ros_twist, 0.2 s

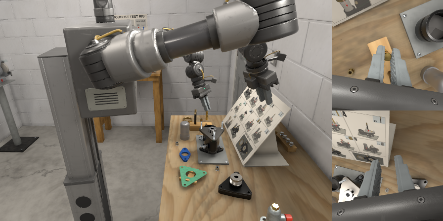R 590 -119 313, 41 11 -91, 26 -97 0, 23. L 488 250 129, 28 -28 -92, -71 -70 0, 11. Base. Camera 155 -852 630, 9 91 -41, 99 -12 -3

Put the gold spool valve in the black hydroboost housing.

right_twist: {linear: {x: 0.000, y: 0.000, z: 0.000}, angular: {x: 0.00, y: 0.00, z: 0.00}}
right_gripper: {position: 0.023}
left_twist: {linear: {x: -0.017, y: -0.103, z: 0.188}, angular: {x: -0.01, y: -0.01, z: -0.29}}
left_gripper: {position: 0.000}
cmd_vel: {linear: {x: 0.000, y: 0.000}, angular: {z: 0.00}}
